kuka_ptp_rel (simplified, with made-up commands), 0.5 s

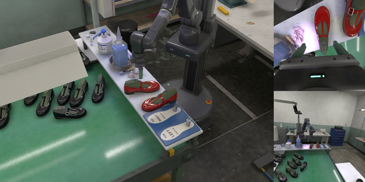R joints -3 46 70 0 64 -135, 639 -39 136, -1 0 -100, 68 73 -1, 97. Torso joints 497. Base. Camera 1737 716 1243, -59 -42 -69, -57 82 -1

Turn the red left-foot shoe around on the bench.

PTP_REL {A1 -0.32, A2 2.45, A3 -1.90, A4 -0.35, A5 -0.44, A6 -1.26}
